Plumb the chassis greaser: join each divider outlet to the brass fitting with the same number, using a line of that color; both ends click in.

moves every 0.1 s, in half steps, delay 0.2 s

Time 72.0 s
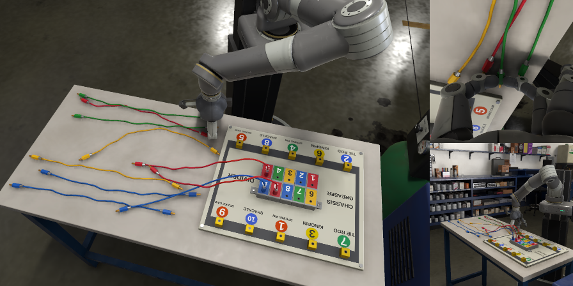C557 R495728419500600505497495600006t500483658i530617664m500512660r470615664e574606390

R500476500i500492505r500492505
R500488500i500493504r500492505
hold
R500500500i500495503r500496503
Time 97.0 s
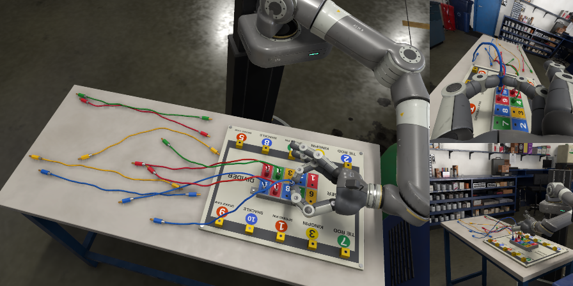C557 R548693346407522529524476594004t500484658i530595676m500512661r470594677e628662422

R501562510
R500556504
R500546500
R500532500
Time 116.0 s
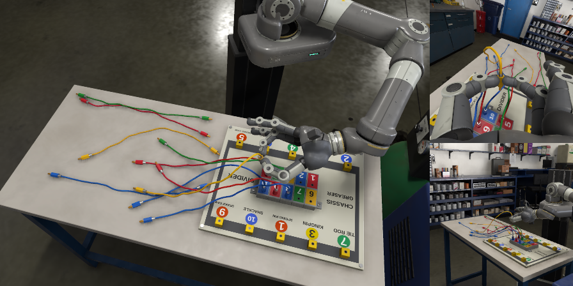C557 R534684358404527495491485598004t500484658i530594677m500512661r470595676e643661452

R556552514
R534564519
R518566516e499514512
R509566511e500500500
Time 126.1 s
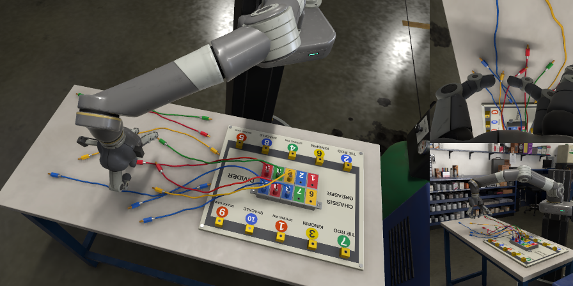C557 R434709359502600506525494597022t500476658i530625657m500522660r470625657e524613389

R490562499
R494542501
R498526500
hold
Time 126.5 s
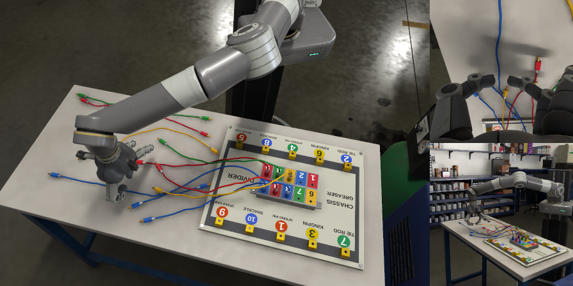C557 R431720359502600505526494596022t500476658i530625657m500522660r470625657e519622388

hold
R502500500
hold
R502502500502498500500
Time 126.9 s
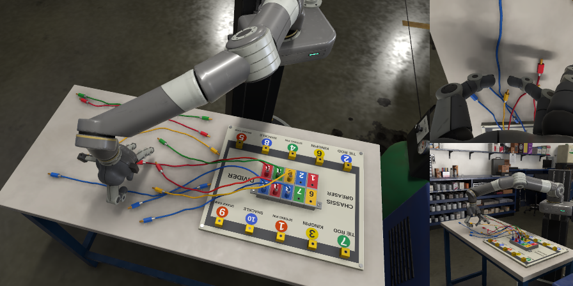C557 R431722359501600505526495596022t500476658i530625657m500522660r470625657e519622388

R508510497504496498500
R512518495506496497500
R511528493506496499500
R512532495506496499500
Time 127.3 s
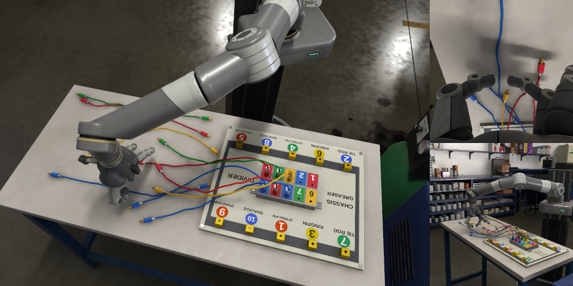C557 R433724359502600508524492597022t500476658i530625657m500522660r470625657e519624387

R506532497
R500526500t500505500m500495500
R500514500
R502506500m500495500
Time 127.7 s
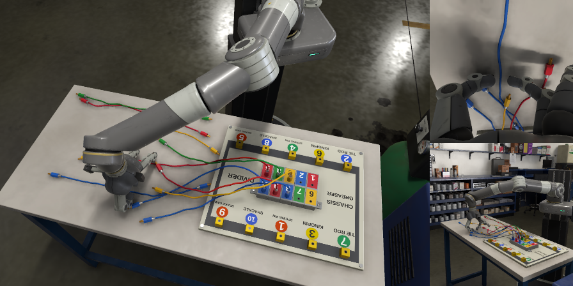C557 R434731358503599511522489597019t500478658i530625657m500520660r470625657e518629386

Rt500504500m500495500
Rt500503500m500495500
Rt500503500m500495500
Rt500504500m500495500
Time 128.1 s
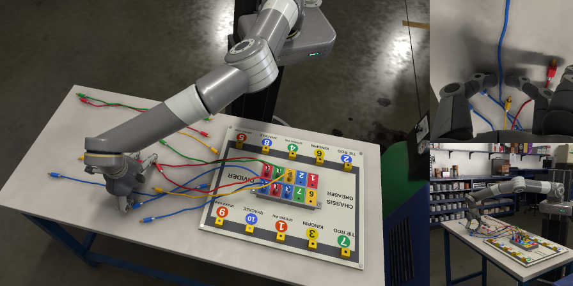C557 R434731358503599510522489597008t500482658i530625657m500514660r470625657e518629386

R498498500t500504500m500495500
R494494503t500504500m500495500
R488482503496500500500t500504500
R480472504494500503500t500504500
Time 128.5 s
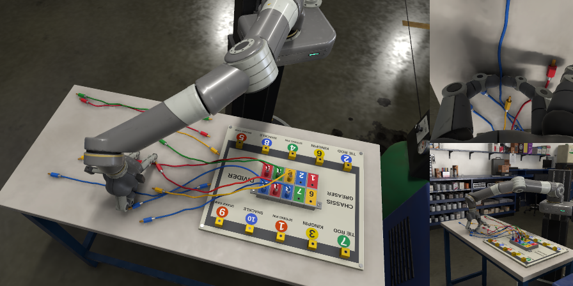C557 R433730358503599510522490597000t500486658i530625657m500508660r470625657e518629387

R467468507495500509500t500505500
R455468511495500515500t500501499i500499501m500496498r500498501
R445472514496502521500t500501498i500496503r500493506
R439478516498504524500t500501498i500494505m500495497r500493506
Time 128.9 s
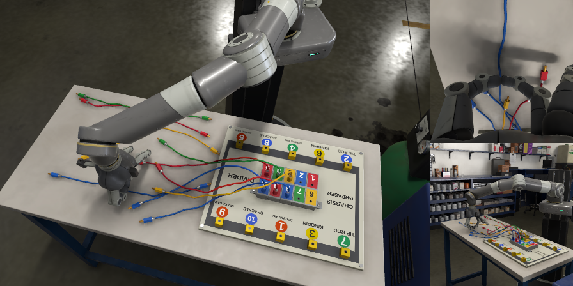C557 R425724360495600506522495597000t500488659i530625657m500508661r470623658e517625388

R438482518498508524500i500494505
R436484521498512520500i500492506r500493506e496516498
R434488525500516516500r500494505
R435492529499518510500i500495504r500496503
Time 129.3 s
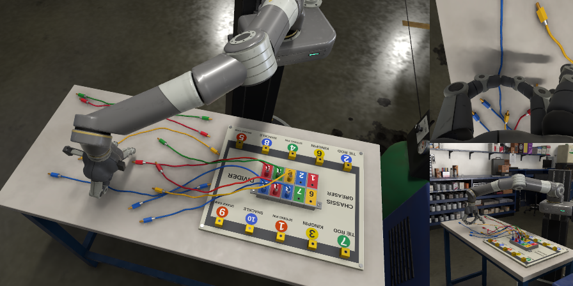C557 R412720363480598506528500596000t500488658i530618663m500507660r470617663e517626387

R437494531499522508500i500496503r500501499
R447496533496530504500t500501499m500497498r500502498
R464502538494544497500i500498501r500500499
R475506547491558491500r500498501
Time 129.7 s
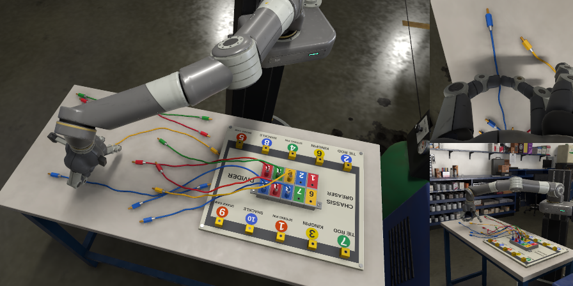C557 R399718370476597509545503589000t500488658i530612667m500507660r470614665e508631390

R483510550487564489500i500499500r500496502
R487510548487560491500
R492506537489548493500m500498499
R494504525493532495500t500501499
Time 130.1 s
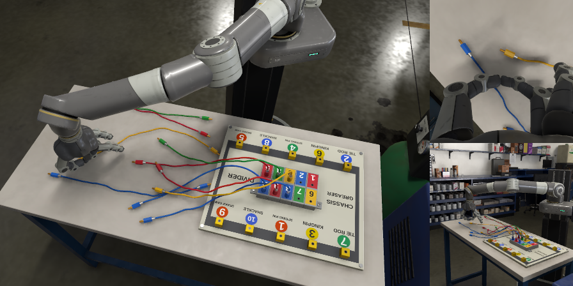C557 R394720381488599509581505559000t500487658i530610668m500507660r470611667e498634396

R497502512496514498500
hold
R500498498500500500500
R500500500
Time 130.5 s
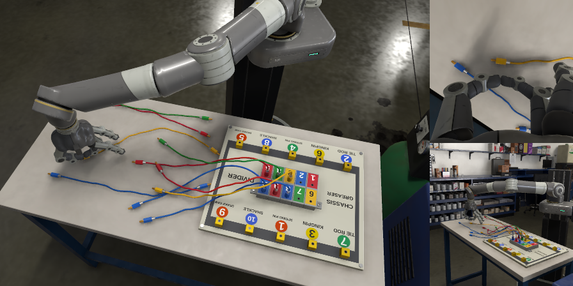C557 R394721384491599507589505546000t500487658i530610668m500507660r470610667e496634397

hold
R504500498500496500500t500500499i500501500m500499499r500501500
R515500490500490500500t500497500i500505497m500504500r500505497
R528500481500482498500t500491501i500510493m500512500r500509494
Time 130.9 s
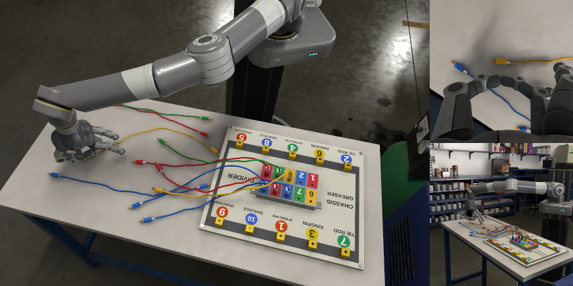C557 R394721384491599507588505547000t500487658i530610668m500507660r470610667e495634397

R549500469499470494500t500488501i500513490m500515500r500512491
R564502459499458494500t500491500r500510492e548476475
R574502452499452494500e554474474
R581504448499450492500m500502500e550476477
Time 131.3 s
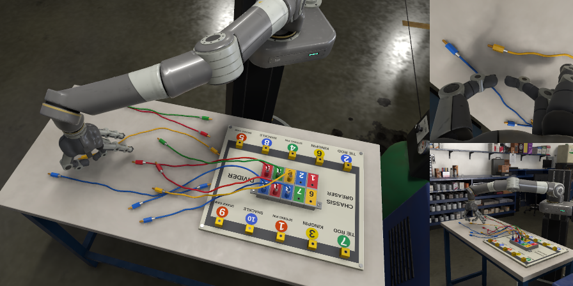C557 R404721377492600504576503565020t500477658i530623658m500520660r470622659e503630393

R579502448501450490500
R577504450501450490500m500499500
R574502452501454492500t500501500
R564502459503460494500t500501500
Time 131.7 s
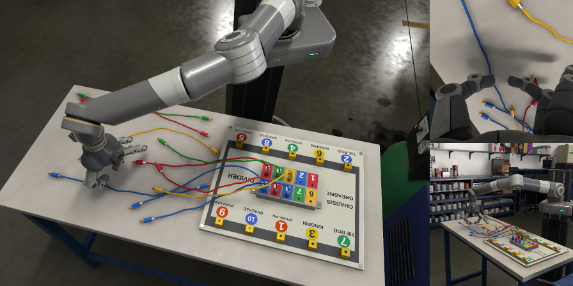C557 R423723364498600502541499591023t500475658i530625657m500522660r470624657e514624389

R545500471502470496500
R524502483502482496500
R511500493
R504500498500498500500
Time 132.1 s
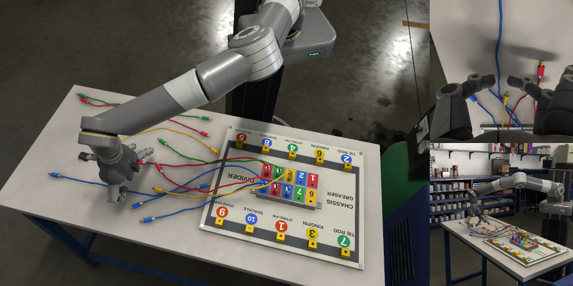C557 R432723359500600504522496597022t500476657i530625657m500522660r470624657e520621387

hold
hold
R500500500
hold
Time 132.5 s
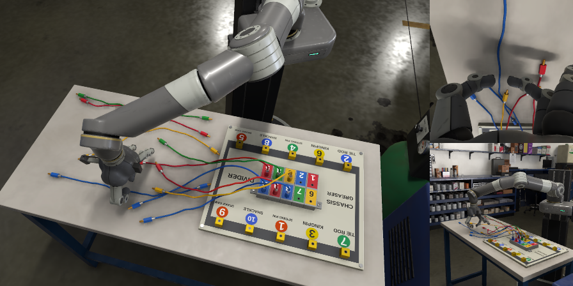C557 R432723359500600504521496598022t500476657i530625657m500522660r470624657e520621387

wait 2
R498510500502496498500
R498522498504492498500
R496534498506488499500
R498538498506488499500
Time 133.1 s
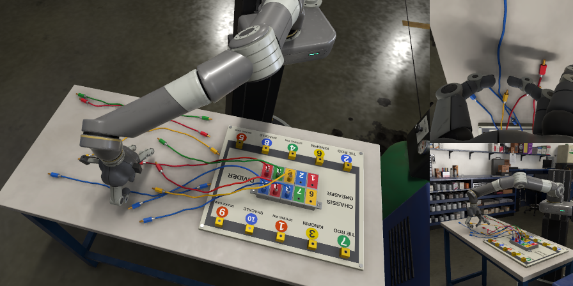C557 R432724359501600505519495598022t500476657i530625657m500522660r470624657e519623387

R500530498504492498500
R498518500502496500500
hold
R502500500500500500500
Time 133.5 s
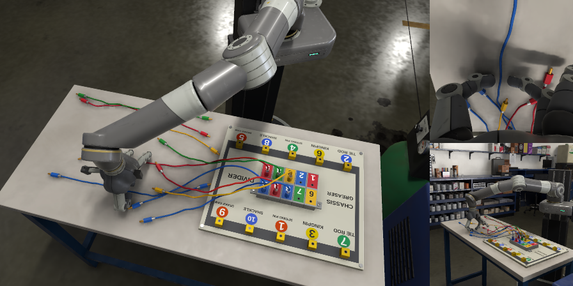C557 R432731358502600509512491599022t500477657i530625657m500522660r470624657e516628387

hold
Rt500504501m500495500
hold
Rm500495500
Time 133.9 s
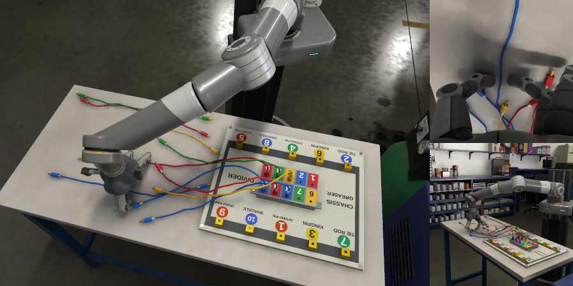C557 R432731358502600509512491599018t500478657i530625657m500520660r470624657e517628387

Rt500504500m500495500
Rm500495500
Rt500503500m500495500
Rt500504500m500495500
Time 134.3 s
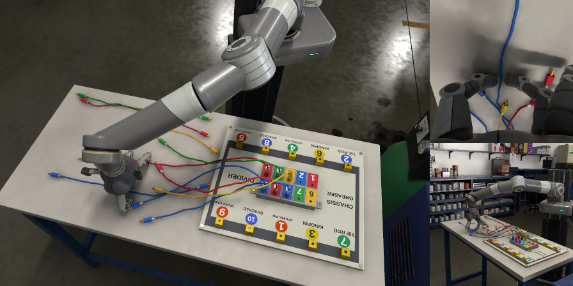C557 R432731358501600509512491599009t500482658i530625657m500514660r470624657e517628387

Rt500504500m500495500
Rt500504500m500495500
Rt500504500
R500498500t500504500m500495500
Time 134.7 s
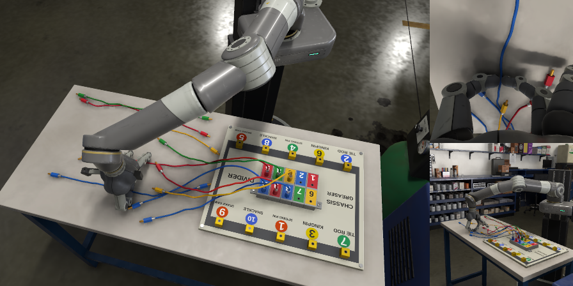C557 R432731358502600509512491599000t500486658i530625657m500508660r470624657e517628387

R500494500t500504500m500495500
R500488500t500505500
R500484500t500501499m500498499
R500482500t500504497i500499501m500494496r500499501
